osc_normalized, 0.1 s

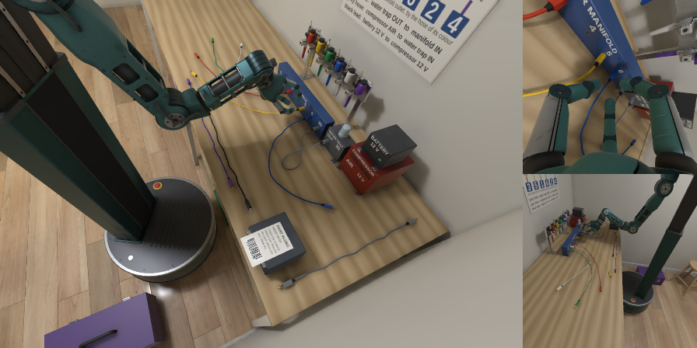R 543 270 863, 73 19 -66, 59 -68 45, 32, tips 0 -24 152, 22 13 153, -20 12 152. Base. Camera 441 -419 1432, 3 55 -84, 99 9 9

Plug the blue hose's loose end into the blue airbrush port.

[0.045, -0.153, -0.003, 0.008, 0.001, -0.069, 0.58, 0.000, 0.000, 0.000, 0.000, 0.000, 0.000, 0.000, 0.000, 0.000, 0.000, 0.000, 0.000]
